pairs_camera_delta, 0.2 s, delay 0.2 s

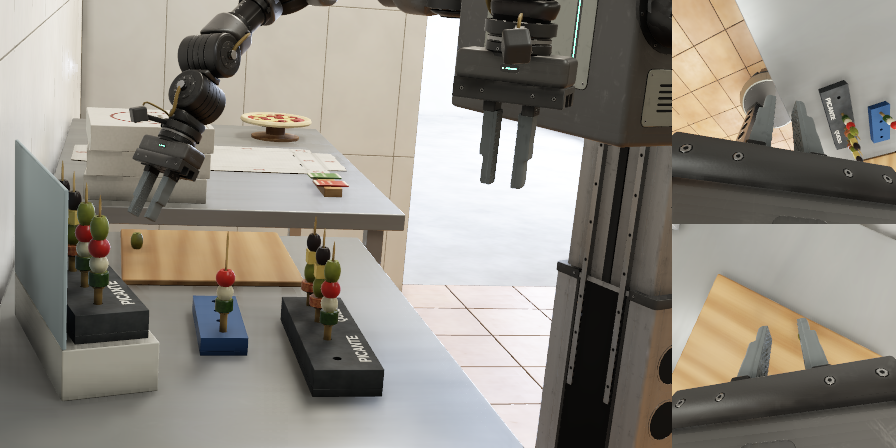R -311 -22 1709, -39 90 -18, -77 -21 61, 31. L 168 -51 1058, -8 97 24, -91 -17 39, 20. Camera 490, 7 -97 -24

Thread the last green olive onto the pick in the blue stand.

R: position x=-12 y=+7 z=+23 rotation rx=+0.4 ry=-0.1 rz=-0.2 | L: position x=+0 y=+1 z=-1
